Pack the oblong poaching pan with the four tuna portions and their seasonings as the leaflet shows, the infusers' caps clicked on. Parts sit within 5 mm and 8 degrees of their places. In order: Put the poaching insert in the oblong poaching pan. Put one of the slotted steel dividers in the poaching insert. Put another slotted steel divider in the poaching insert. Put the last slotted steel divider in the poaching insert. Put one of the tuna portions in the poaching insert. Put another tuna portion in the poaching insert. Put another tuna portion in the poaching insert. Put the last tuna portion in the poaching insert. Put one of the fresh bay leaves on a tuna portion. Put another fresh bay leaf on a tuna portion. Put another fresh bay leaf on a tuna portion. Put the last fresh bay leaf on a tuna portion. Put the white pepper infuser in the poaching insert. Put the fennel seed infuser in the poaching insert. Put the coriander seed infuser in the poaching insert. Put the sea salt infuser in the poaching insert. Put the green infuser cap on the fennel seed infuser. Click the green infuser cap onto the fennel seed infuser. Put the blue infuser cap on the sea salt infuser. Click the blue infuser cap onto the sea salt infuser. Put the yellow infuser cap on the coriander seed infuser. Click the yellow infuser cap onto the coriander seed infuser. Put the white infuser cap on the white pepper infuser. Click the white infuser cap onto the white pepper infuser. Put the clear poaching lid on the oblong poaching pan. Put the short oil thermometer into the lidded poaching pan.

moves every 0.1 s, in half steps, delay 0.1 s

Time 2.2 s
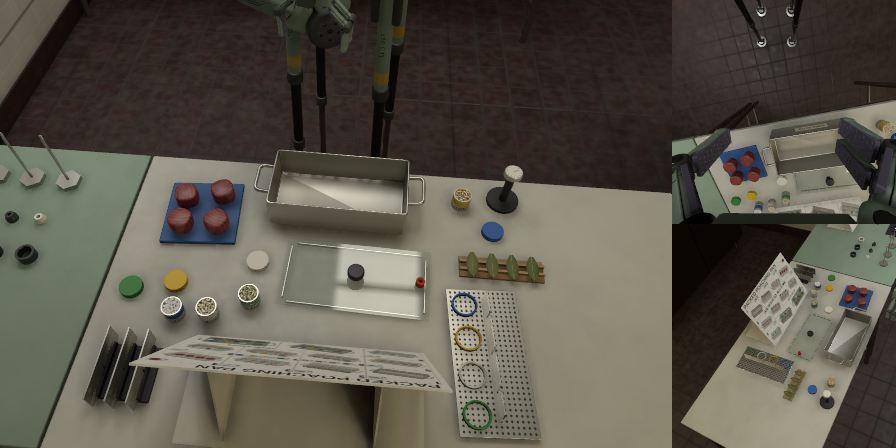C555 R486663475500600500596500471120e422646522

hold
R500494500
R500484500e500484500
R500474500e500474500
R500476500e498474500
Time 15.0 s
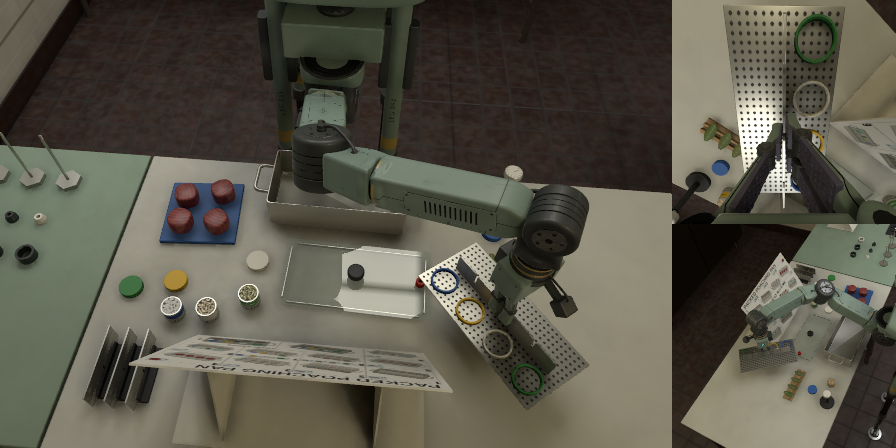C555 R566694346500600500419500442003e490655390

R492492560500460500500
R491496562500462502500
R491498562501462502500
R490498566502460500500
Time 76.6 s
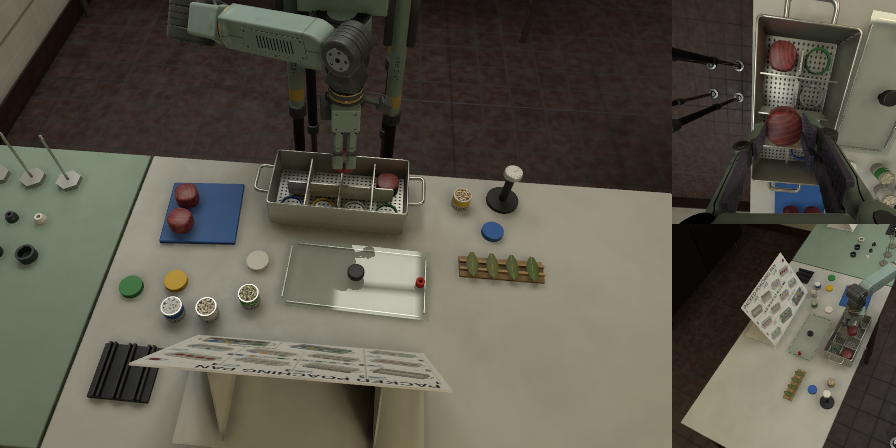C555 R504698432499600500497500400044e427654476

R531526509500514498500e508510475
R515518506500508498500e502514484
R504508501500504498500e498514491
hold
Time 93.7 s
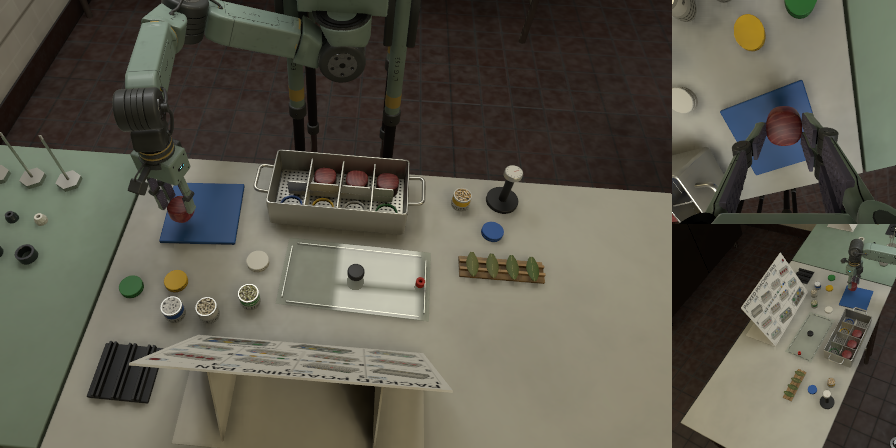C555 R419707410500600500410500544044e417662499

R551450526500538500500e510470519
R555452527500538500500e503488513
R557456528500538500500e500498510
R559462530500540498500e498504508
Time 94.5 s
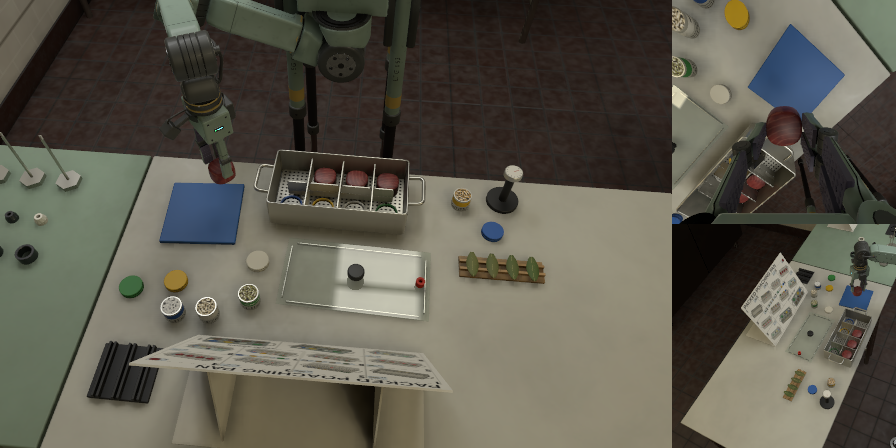C555 R443691422499600500447500585044e418658505

R570496535500540498500e499502506
R568502534500538498500e501498506
R566510532500538498500e501496506
R566518532500538498500e501498502
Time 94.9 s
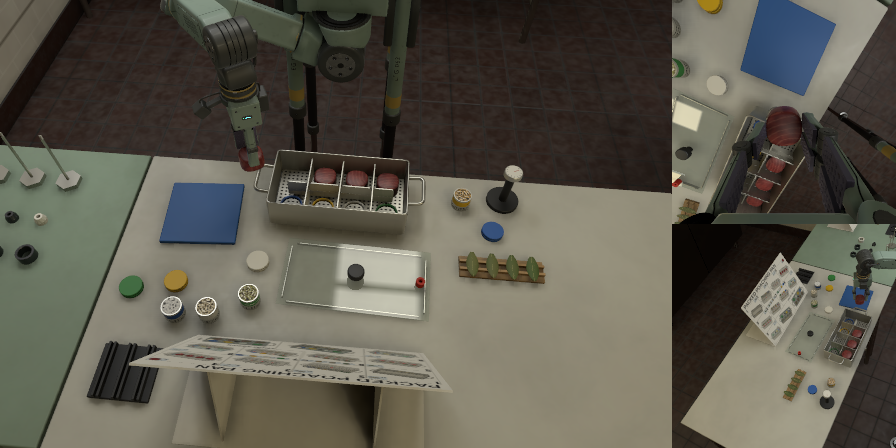C555 R458692429499600499472500596044e418657506

R565528531500538498500e498506500
R563534531500540498500e500502500
R553536527500536498500e497508495
R543536520500532498500e494516490
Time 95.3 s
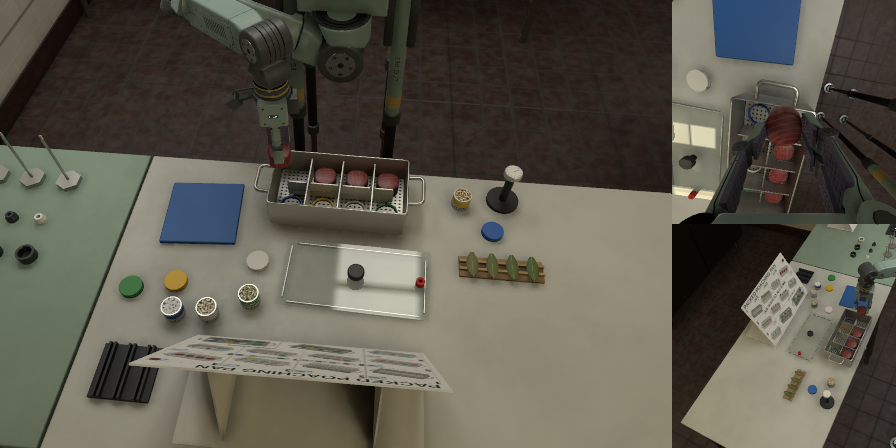C555 R470698436500600500499500600044e418658506

R526528512500522498500e494516490
R515520506500516498500e499506494
hold
R501504502
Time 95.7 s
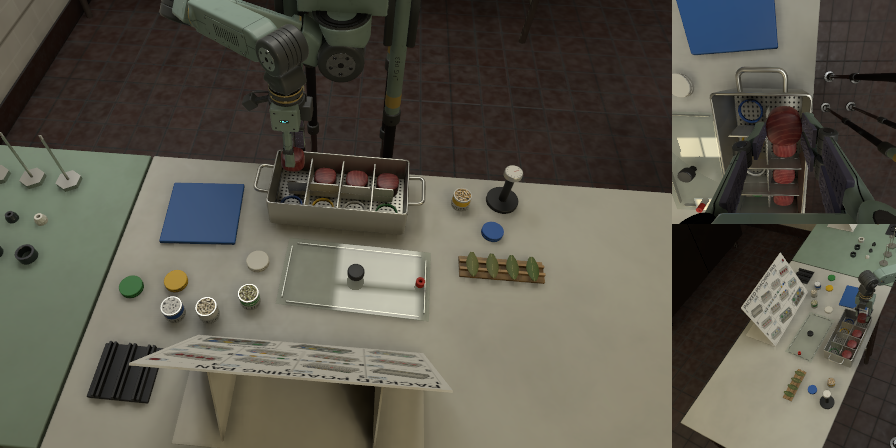C555 R474702437500600500511500599044e417660505

hold
hold
hold
R499516498
R499534498
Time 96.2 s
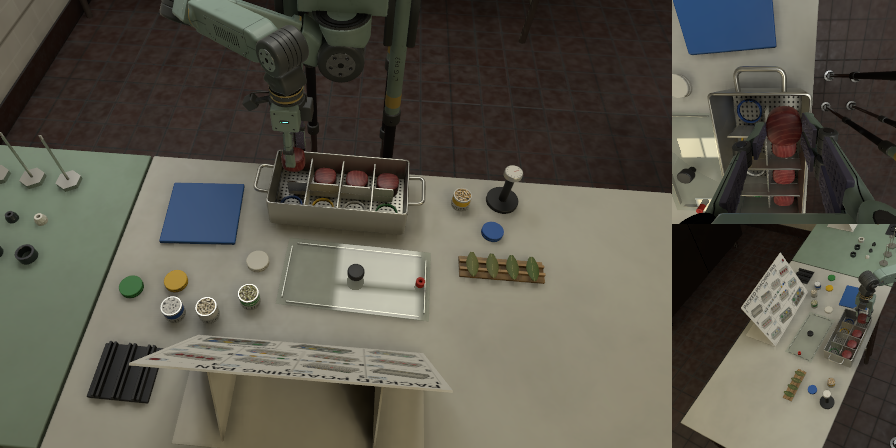C555 R474703437501600500511500599044e417660506

R500546500
R500544500
R500534500
R500522500
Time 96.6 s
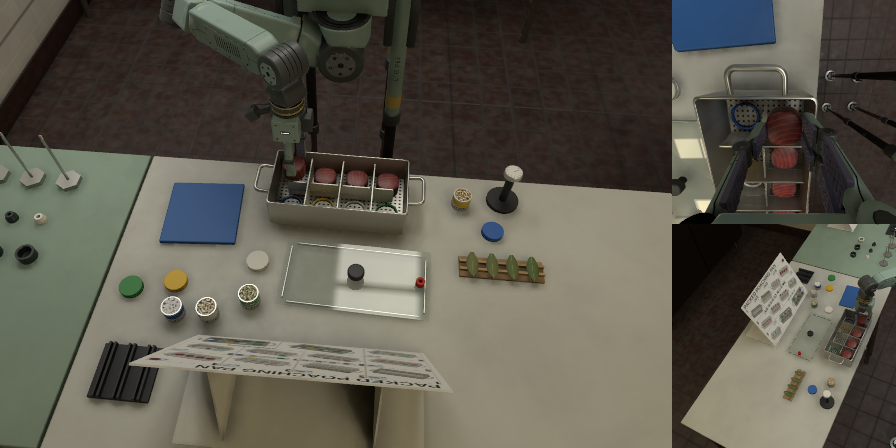C555 R474712437501600500511500599044e416664506

hold
R500502500
hold
hold
R500500500500500500503
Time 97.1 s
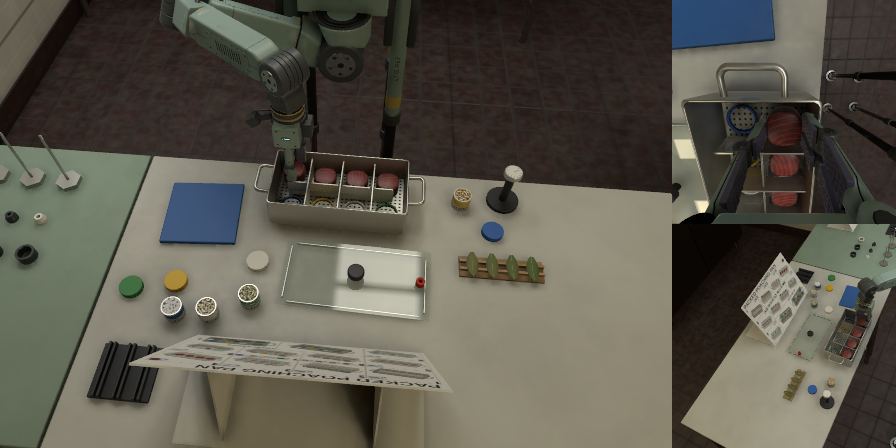C555 R474713437501600500511500599044e415664506

hold
R500496500
R500482500
R502466500
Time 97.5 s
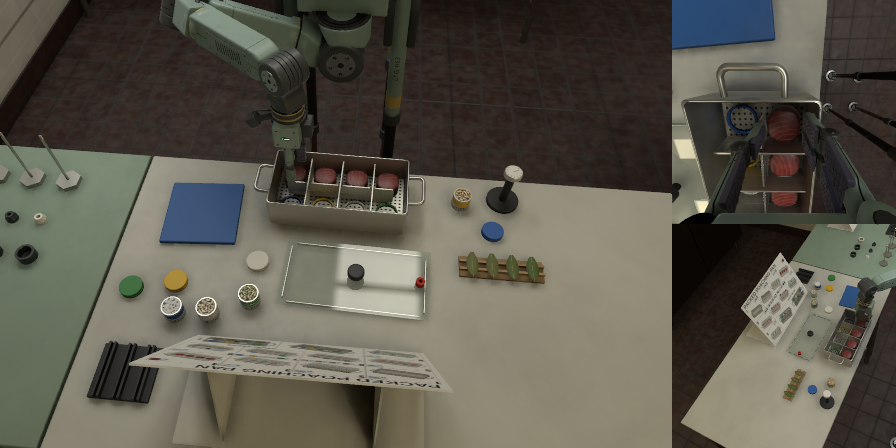C555 R474713437501600500511500599047e416663506

R507460497502496500500
R516464491500490502500
R539472480500480500500e511486451
R562476471500474500485e517484426
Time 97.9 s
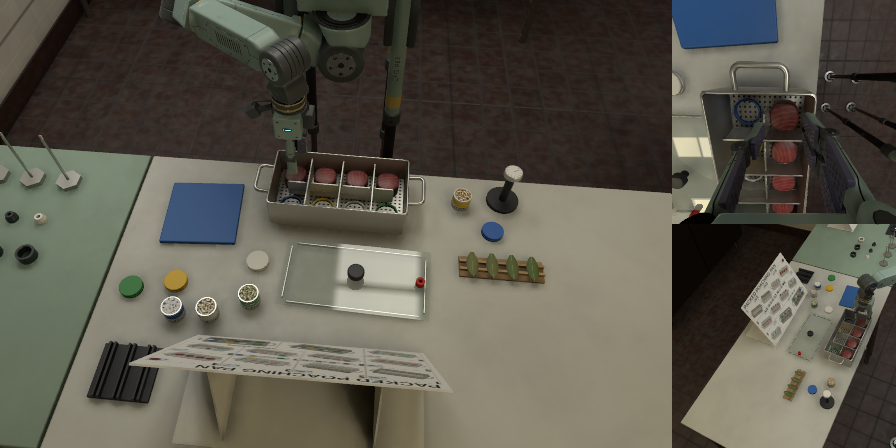C555 R476705436500600500506500600047e418660501

R585480460500468500500
R601484456500464500500
R605488453500462500500e550482384
R608490451500460500500e553510369
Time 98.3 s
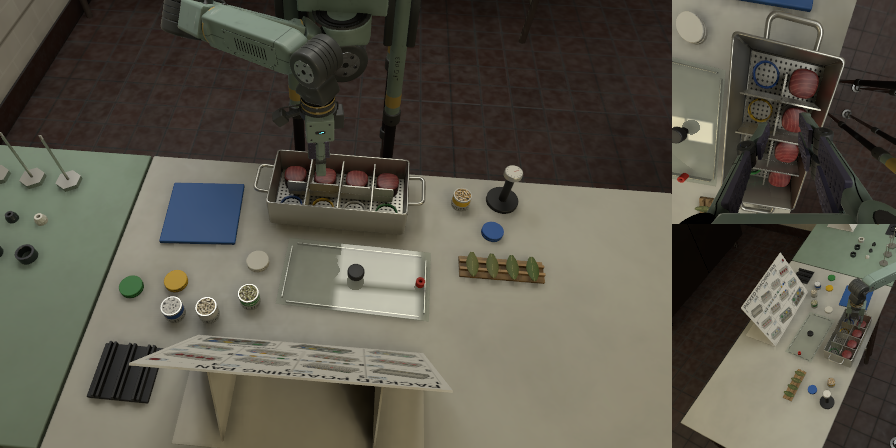C555 R494701428500600500483500599032e425655480

R606494451500462500500e560518374
R606498451499462498500e568508393
R608500451499462498500e578498405
R608502451498462500500e584498411
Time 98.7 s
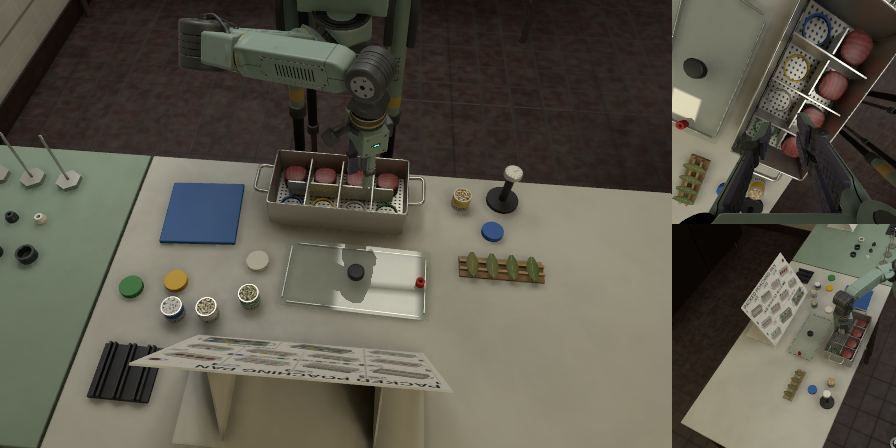C555 R516700418500600501457499590032e439656456

R608506449498462500500
R606508451499464498500
R606510451499462498500
R606514451498462500500
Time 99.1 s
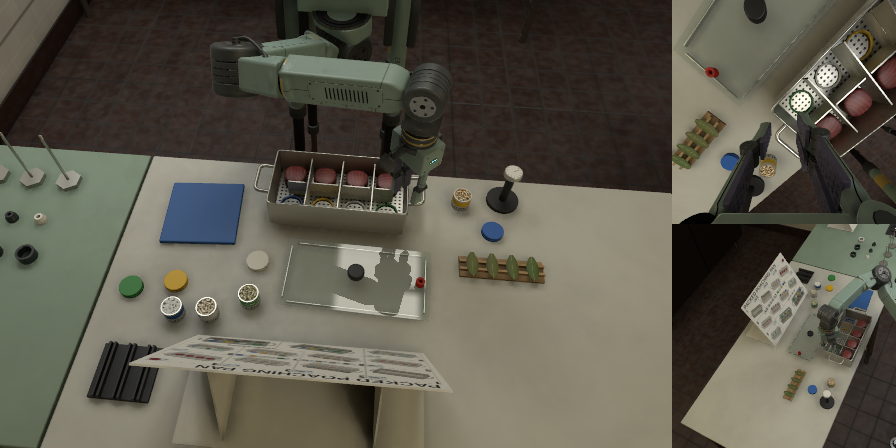C555 R538701408500600501434499575032e459657440

R604516450498464500500
R606518449499462498500
R604520450499462498500
R604524450498462500500
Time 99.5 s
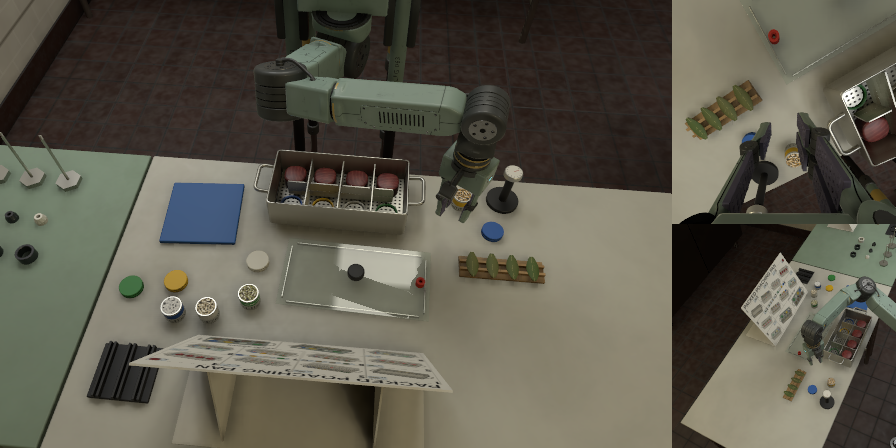C555 R560704398500600501417499555032e481660430

R604526450498462500500
R600530451499462498500
R595532452499464498500
R586532456496468499500
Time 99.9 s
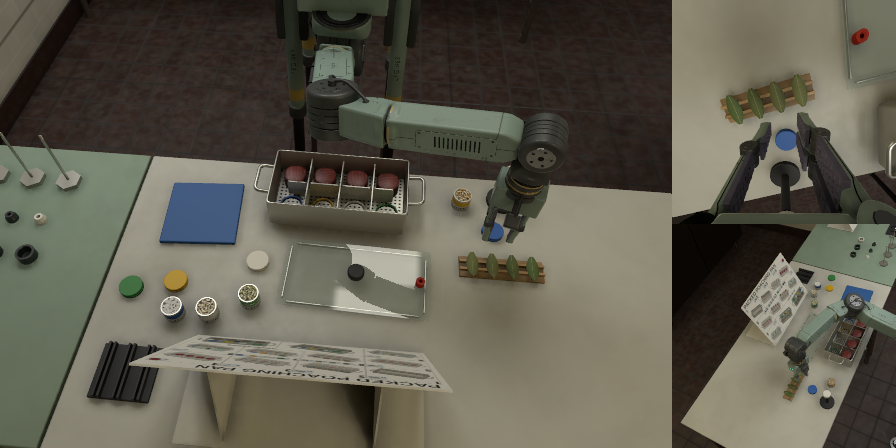C555 R581710388500600501405499531032e504666425

R572530463496472499500
R551526473499478498500
R531522481499484498500
R517516488499490498500
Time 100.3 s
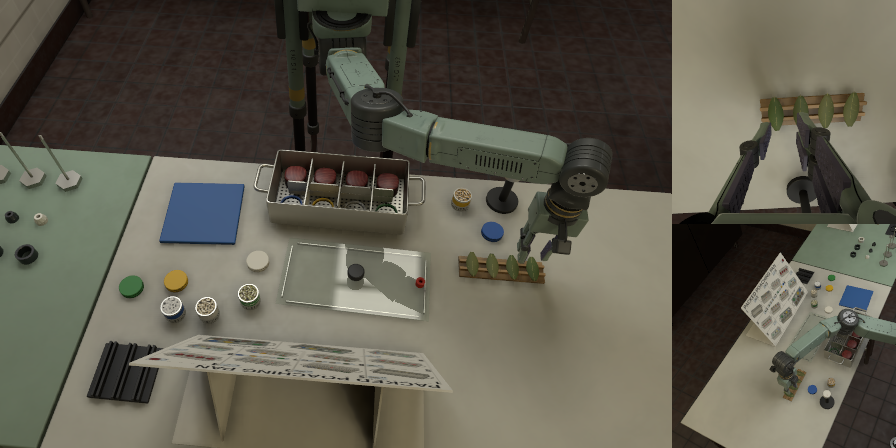C555 R595716382500600501401500512032e519670426

R506510493
hold
hold
hold
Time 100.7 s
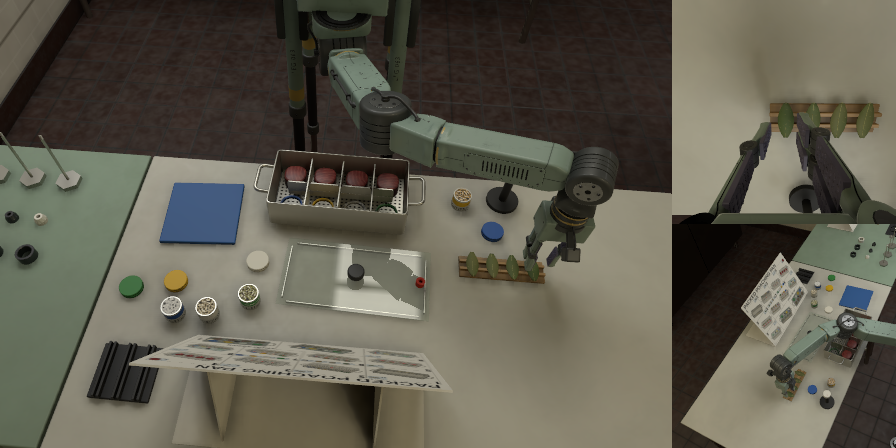C555 R596717381500600500400500509032e519671426

hold
R498510500
R498522500
R500532500
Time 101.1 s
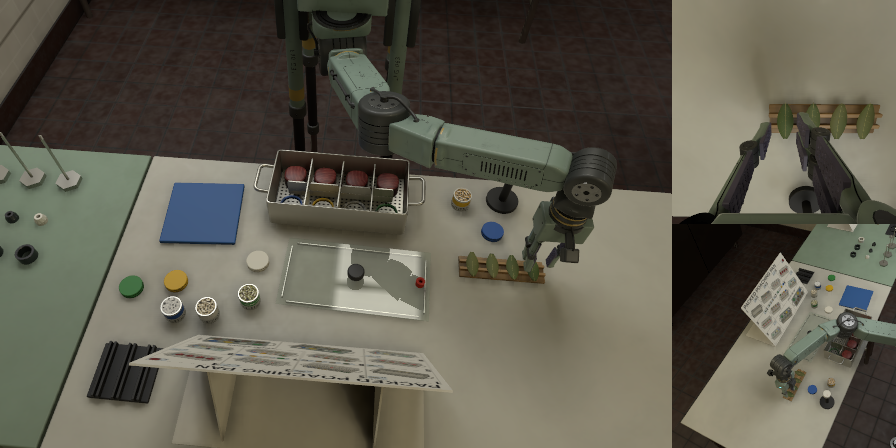C555 R596719381500600500400500510032e518672425

R502528500
R500522500
R498514500
hold
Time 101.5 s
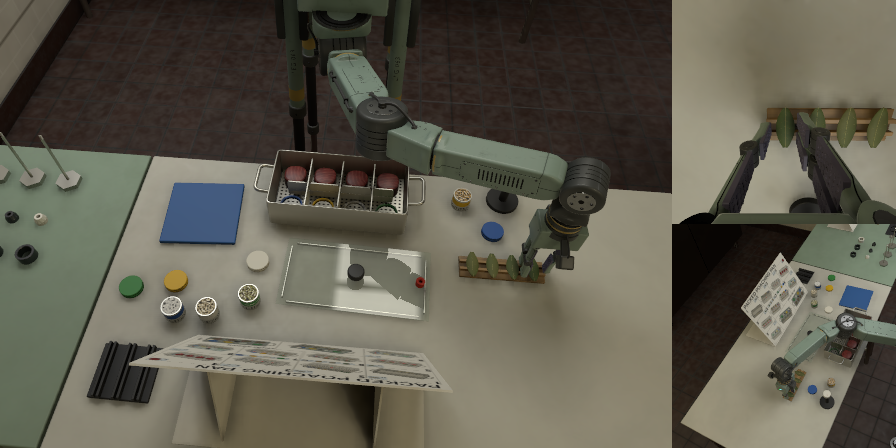C555 R596724381500600500400500510032e518674424

hold
R500502500500500500489
hold
hold
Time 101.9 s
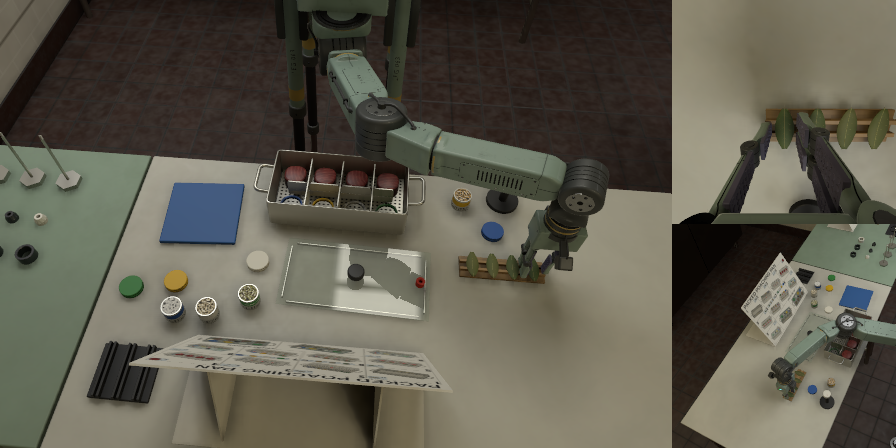C555 R596724381500600500400500510025e518674424

hold
hold
hold
R500484500500496500500
R497468503500492500500
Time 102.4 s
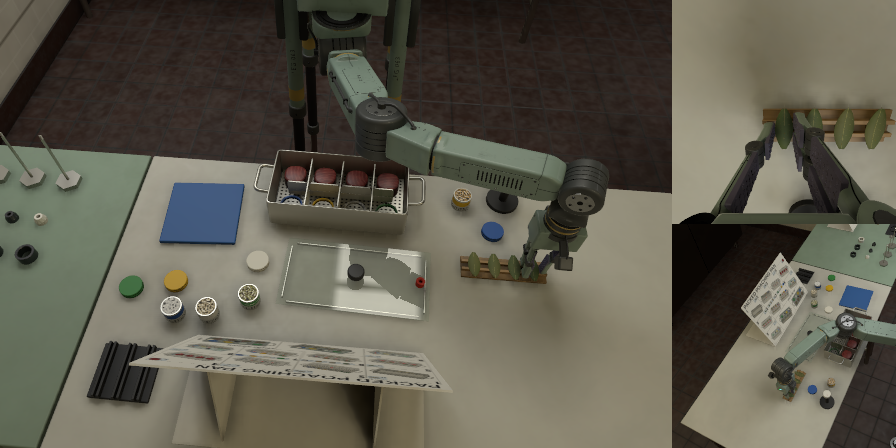C555 R596724381500600500400500509023e518674425

R482452514500482500500
R465448525500472500500
R453446532500466500500
R446448537500462500500
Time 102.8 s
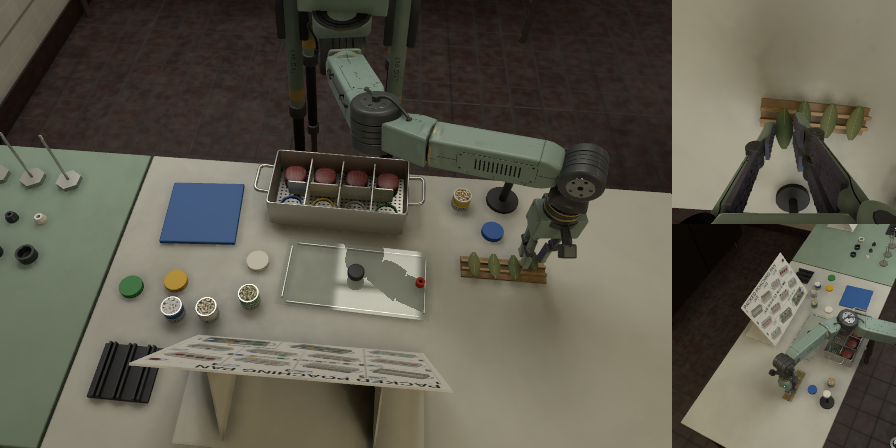C555 R592714384500600500400500495023e511668425

R441448542500460500500
R439452543502460500500
R438458545502460500500
R436462545501460502500
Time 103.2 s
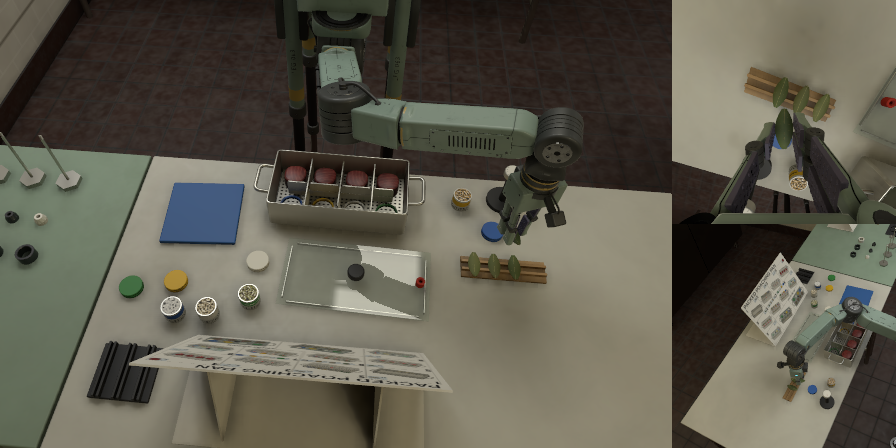C555 R580704393500600500406500467023e496663426

R436466547501460502500
R433470548502460500500
R431476550502460500500
R429480551502460500500
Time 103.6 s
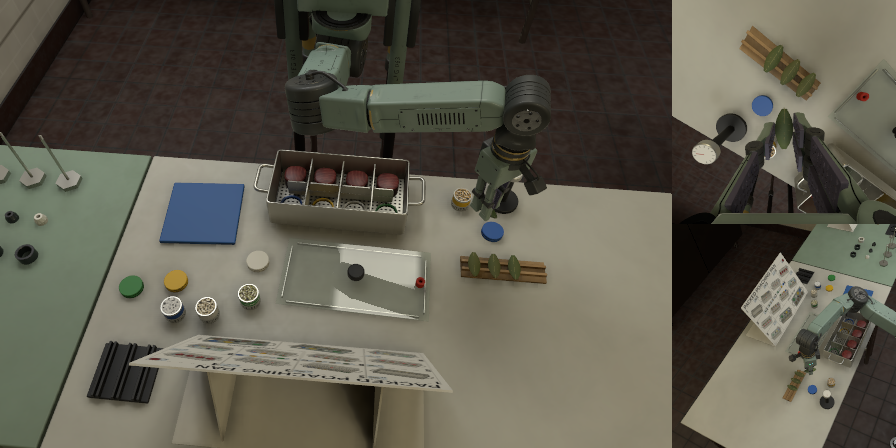C555 R566698403501600499419500442023e481661429

R429486551502460500500
R429492551502460500500
R429498551501460502500e429510524
R429502551501460502500e426498534
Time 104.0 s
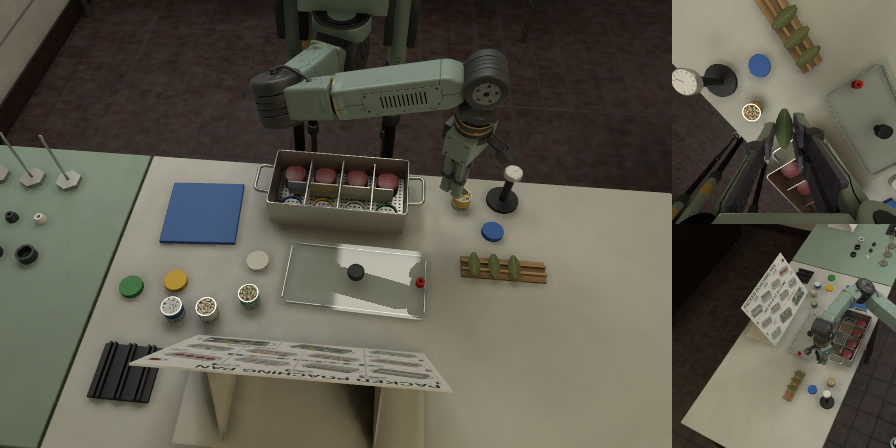C555 R552695413501600499438500422023e466663433

R429508551502460500500e425500538
R429514551502460500500e424502542
R433524548502462500500e430506543
R434530546501462502500e433516542
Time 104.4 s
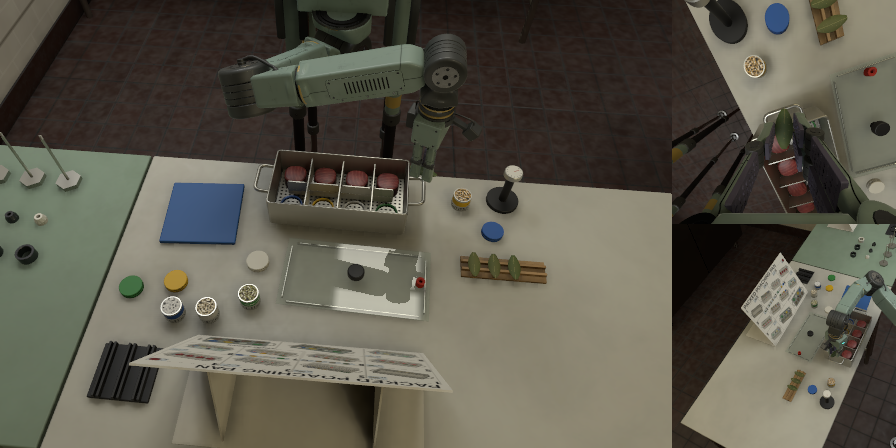C555 R537697423500600499462499407023e451663442

R443530540502464500500e442520538
R455528533502470500500e452508538
R473524520502478500500e469504526
R485518511502486500500
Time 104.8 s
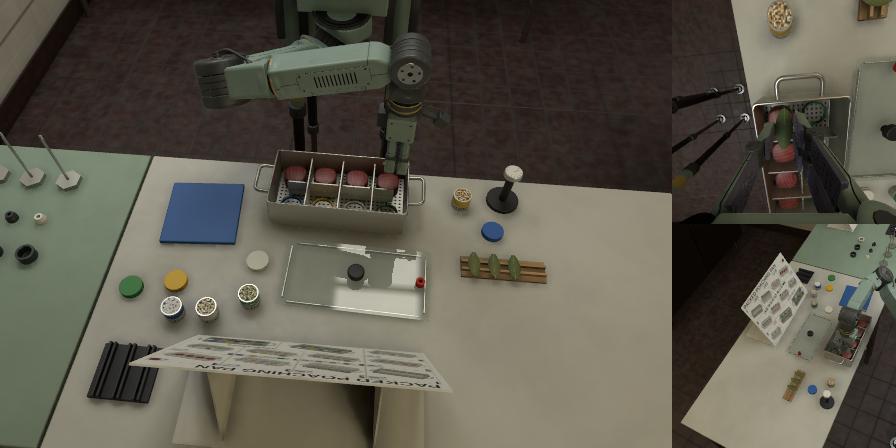C555 R527703431500600499485499401023e440666450

R495510503
hold
hold
hold
